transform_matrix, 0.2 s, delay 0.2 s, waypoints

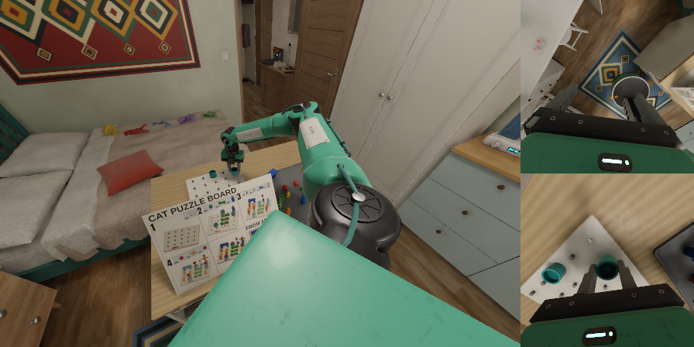R 617 -565 65, 1 0 -100, -87 -50 -1, 39. L 518 460 447, 0 0 -100, 0 -100 0, 110. Base. Head -55 43. Camera 102 -68 696, 42 -60 -68, -82 -57 0
right matrix: 0.498 -0.867 0.010 0.617 -0.867 -0.498 0.002 -0.565 0.003 -0.010 -1.000 0.065; gripper: 0.039
left matrix: 1.000 0.000 -0.002 0.518 0.000 -1.000 -0.001 0.460 -0.002 0.001 -1.000 0.447; gripper: 0.110
base: 0.000 0.000 0.000
head: -0.961 0.751

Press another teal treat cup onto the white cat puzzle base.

right matrix: 0.498 -0.867 0.010 0.616 -0.867 -0.498 0.002 -0.565 0.003 -0.009 -1.000 0.060; gripper: 0.029
left matrix: 1.000 0.000 -0.001 0.518 0.000 -1.000 -0.001 0.460 -0.001 0.001 -1.000 0.447
